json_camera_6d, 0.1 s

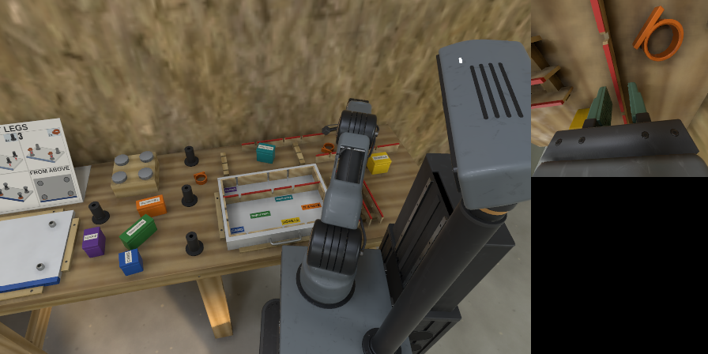R 326 -111 1352, 1 69 73, -20 -71 68, 28. Base. Camera 957, -1 -69 -73
{"arm": {"position": [0.326, -0.111, 1.352], "rotation": [-0.980, 0.154, -0.129, -0.200, -0.710, 0.675], "gripper": 0.028}, "base": [0.000, 0.000, 0.000]}

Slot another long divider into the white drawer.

{"arm": {"position": [0.326, -0.101, 1.363], "rotation": [-0.980, 0.155, -0.128, -0.200, -0.716, 0.669], "gripper": 0.000}, "base": [0.000, 0.000, 0.000]}
